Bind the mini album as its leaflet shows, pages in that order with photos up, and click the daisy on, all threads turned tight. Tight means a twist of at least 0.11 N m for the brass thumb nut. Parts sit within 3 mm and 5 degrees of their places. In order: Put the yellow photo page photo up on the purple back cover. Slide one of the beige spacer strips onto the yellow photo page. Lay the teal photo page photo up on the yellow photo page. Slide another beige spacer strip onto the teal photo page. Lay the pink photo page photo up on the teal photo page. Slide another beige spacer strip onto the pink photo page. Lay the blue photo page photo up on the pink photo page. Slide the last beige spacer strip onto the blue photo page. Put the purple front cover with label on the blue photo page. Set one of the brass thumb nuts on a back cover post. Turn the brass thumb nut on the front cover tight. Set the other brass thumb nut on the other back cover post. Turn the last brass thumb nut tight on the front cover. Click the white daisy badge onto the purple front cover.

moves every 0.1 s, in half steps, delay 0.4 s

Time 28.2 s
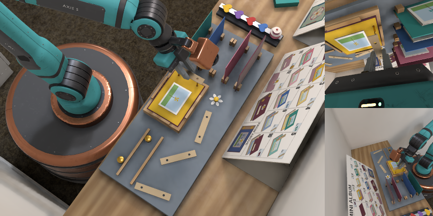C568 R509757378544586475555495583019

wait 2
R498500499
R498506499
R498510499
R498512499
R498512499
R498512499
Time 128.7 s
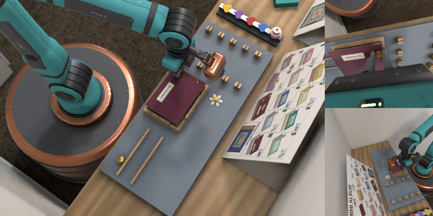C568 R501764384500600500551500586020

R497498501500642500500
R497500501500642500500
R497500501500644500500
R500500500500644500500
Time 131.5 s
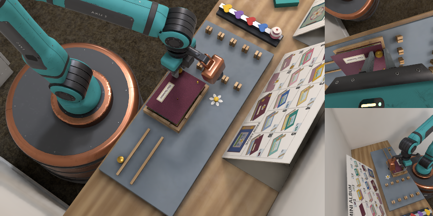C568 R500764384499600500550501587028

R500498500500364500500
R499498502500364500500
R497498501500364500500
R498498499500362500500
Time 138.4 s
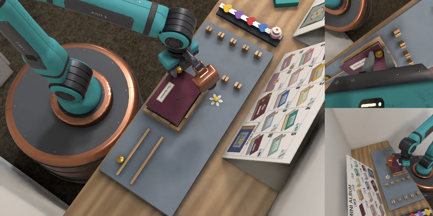C568 R500764384500600500580500560028

R498498499502364501500
R498498499502364501500
R498498499502364501500
R498498499500364500500
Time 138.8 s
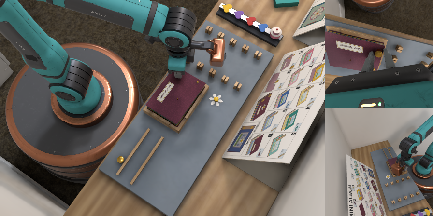C568 R500764384500600499503501600028

R497498501500364500500
R497498501500364500500
R499498502500364500500
R500498500500362500500
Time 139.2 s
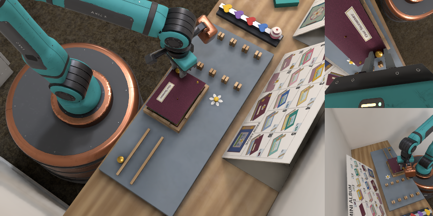C568 R500764384500600500438500578028

R500498500499362502500
R498498499499362502500
R498498499499364502500
R497498501500372500500
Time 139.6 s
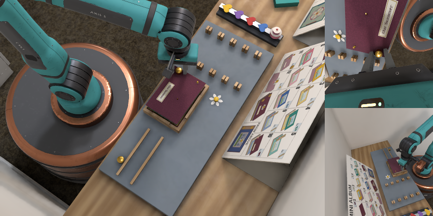C568 R500764384500600500400500500028

R497498501500408500500
hold
hold
hold
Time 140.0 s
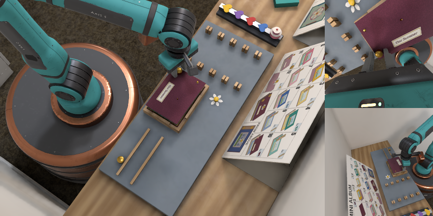C568 R500764384500600500430500428028

hold
R498498499500500500500
hold
hold
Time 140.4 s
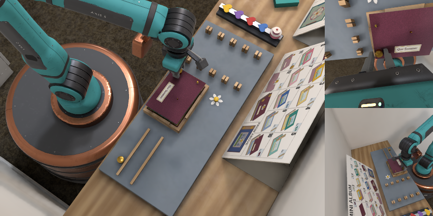C568 R500764384500600500455500411028

hold
R499498502500500500472
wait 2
R498498499
R498498499500522500500
R498498499500564500500
R498498499500602500500
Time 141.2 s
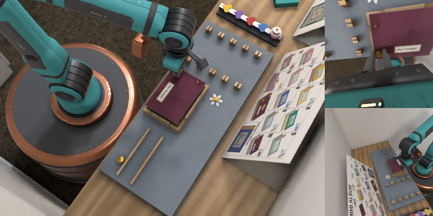C568 R500764384500600500455500411020

R498498499500622500500
R498498499500628500500
R498498499500630500500
R498498499500632500500
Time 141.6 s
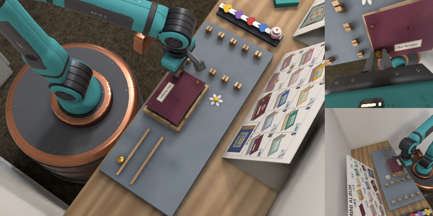C568 R500764384500600500445500417020

R498498499500632500500
R497498501500632500500
R497498501500630500500
R497498501500630500500
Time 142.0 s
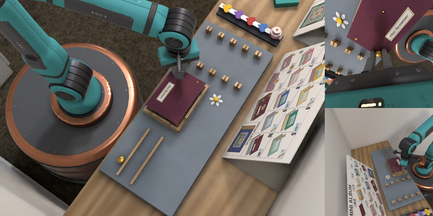C568 R500764384500600500401500484020

R498498499500630500500
R498498499500624500500
R498498499500610500500
R498498499500596500500
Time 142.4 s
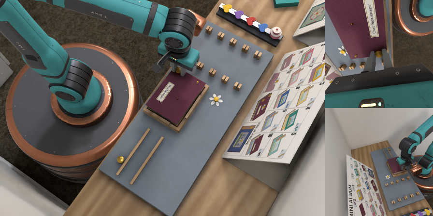C568 R500764384500600500418500557020

R497498501500588500500
R497498501500576500500
R497498501500558500500
R498498499500542500500
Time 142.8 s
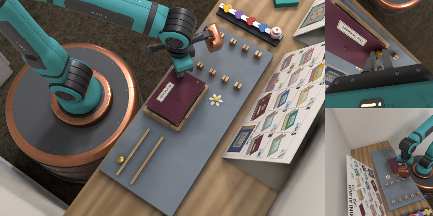C568 R500764384500600500474500596020

R498496499500534500500
R498498499500490500500
hold
hold
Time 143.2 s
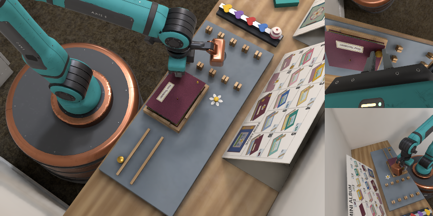C568 R500764384500600500512500599020

hold
hold
R499498502500512500500
R499498502500528500500
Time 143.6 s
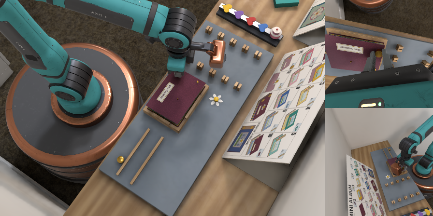C568 R500764384499600500516500599020

R497498501500540500500
R498498499500542500500
R498498499500530500500
R498498499500518500500
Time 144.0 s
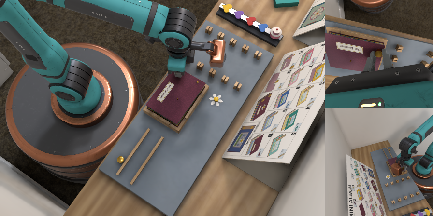C568 R500764384499600500514500599020

hold
hold
hold
R497498501500502500512
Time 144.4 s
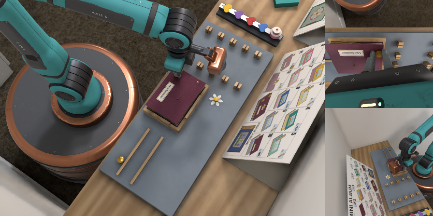C568 R501764384499600500535500594020

hold
hold
hold
hold
hold
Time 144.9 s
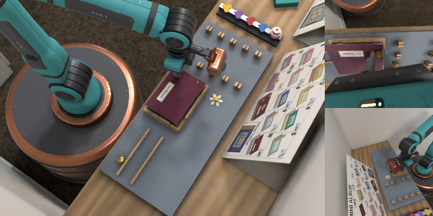C568 R500764384499600500538500593020

R498466499
R494440492498502499505
R474438463499504497500
R451460428501508498500
R432490401500510500500
R424506388500510500500
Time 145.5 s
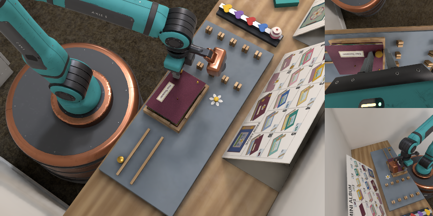C568 R500763384499600500538500592032

R423516384499508502500
R420518381498508499500
R420518381497508501500
R419518383497508501500
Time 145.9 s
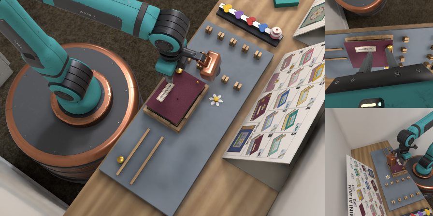C568 R494756375500600500542500591037

R419518383497508501500
R420518381497508501500
R420518381498508499500
R420520381497508501500
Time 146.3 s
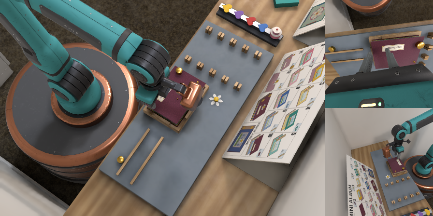C568 R482758355501600501546499589037

R426522389497508501500
R432526401497506501500
R453530431497506501500
R470534461
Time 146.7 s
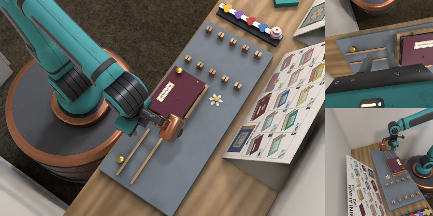C568 R469762336501600501550499586037

R486526483
hold
hold
hold
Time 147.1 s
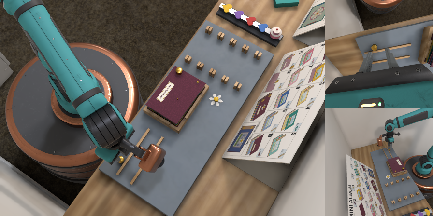C568 R457766319501600501554499584037

hold
R499518504
R498536506
R498544506
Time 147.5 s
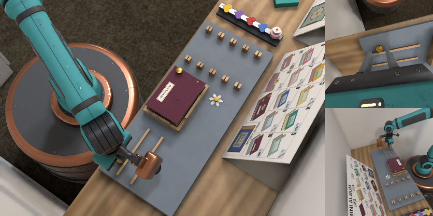C568 R456769317500600500555500584037

R499536504
R499520502
hold
R497502501
R497498501500500500463
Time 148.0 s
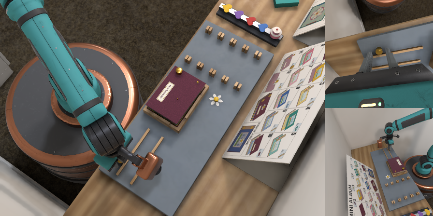C568 R456774317500600500555500584037

hold
hold
hold
hold
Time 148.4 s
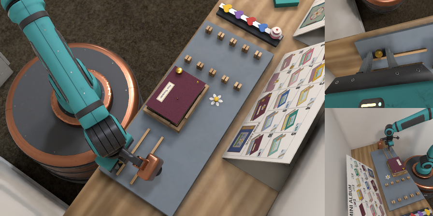C568 R456777317500600500555500584037

hold
R499470502500496500500
R503446505500488500500
R523434526500476500500
R545440550500466500500
R570454572500458500500
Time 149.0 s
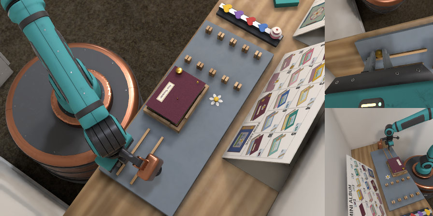C568 R456777317500600500555500584020

R581464584501456498500
R588470588501456498500
R589472591503456499500
R590474593503456499500
